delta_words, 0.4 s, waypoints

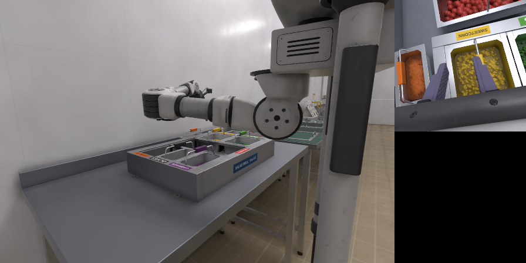R 69 125 1111, 45 73 51, 75 0 -66, 40. Base. Camera 312, 0 17 98, 100 2 0

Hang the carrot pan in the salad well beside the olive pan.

R left 98 down 11 away 121 ccw 2
